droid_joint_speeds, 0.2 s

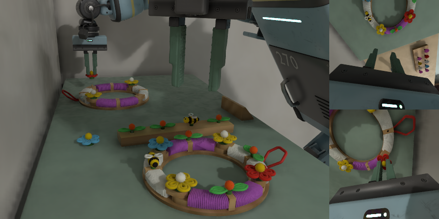R joints 133 41 -112 62 -76 80 -79, 644 -386 84, 1 1 -100, 99 12 1, 12. L joints 139 63 -86 116 105 -103 116, 444 304 220, 1 0 -100, -87 49 -1, 36. Torso joints 323. Base. Camera 533 656 305, -13 -93 -33, -99 14 2

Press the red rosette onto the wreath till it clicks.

[-0.02, 0.01, 0.00, 0.01, -0.01, -0.03, 0.00, 0.90, 0.00, 0.00, 0.00, 0.01, 0.00, 0.00, 0.01, 0.67, 0.000, 0.000, 0.000, 0.00]
